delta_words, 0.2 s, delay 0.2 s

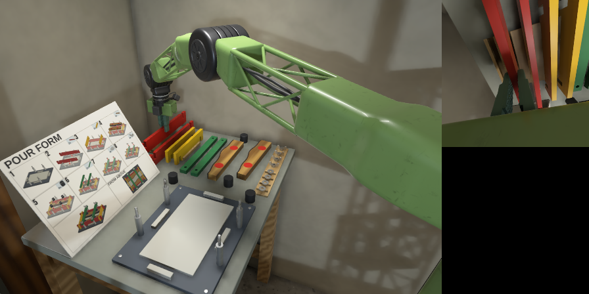R -235 589 1117, 0 100 0, 91 0 -41, 11. Base. Camera 663, 0 51 86, 100 0 0

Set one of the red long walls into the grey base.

R up 102 near 1 close 11 B500500500
